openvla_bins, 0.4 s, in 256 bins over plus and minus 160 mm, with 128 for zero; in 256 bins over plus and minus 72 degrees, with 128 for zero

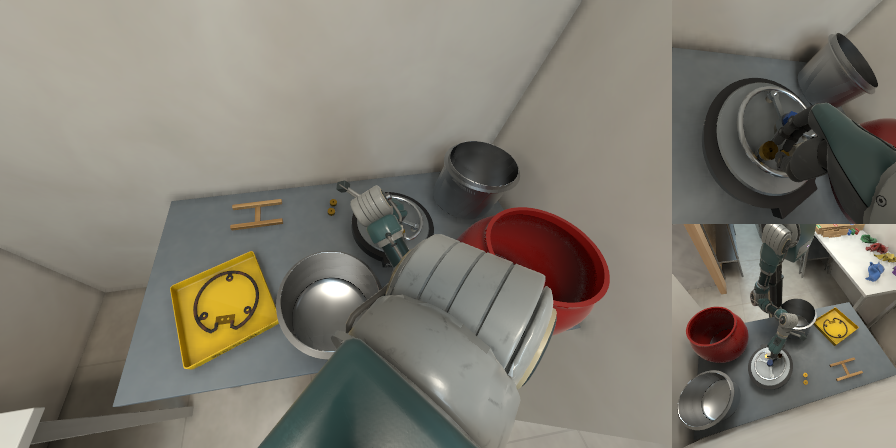R 139 -2 750, 1 56 83, 68 -61 40, 6, tips 13 39 122, 23 61 125, 6 59 124, -10 42 57, -22 41 52. Base. Head -48 56. Camera 734, 0 -56 -83

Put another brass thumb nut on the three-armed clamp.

118 113 106 128 110 102 99 128 118 129 128 135 128 128 134 129 128 127 132 128 127 132 128 128 128 128 128
